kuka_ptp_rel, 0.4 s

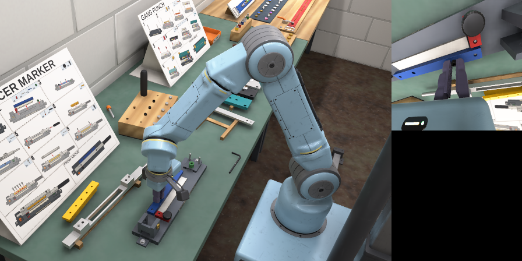R joints -29 25 2 121 -12 40 29, 423 215 900, 0 0 -100, 13 99 0, 9. Torso joints 474. Base. Camera 85 862 1717, 28 -73 -62, -90 -42 9

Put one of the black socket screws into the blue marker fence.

PTP_REL {A1 -9.87, A2 0.52, A3 -13.03, A4 -0.09, A5 10.25, A6 0.30, A7 38.78}
GRIP(0.0)
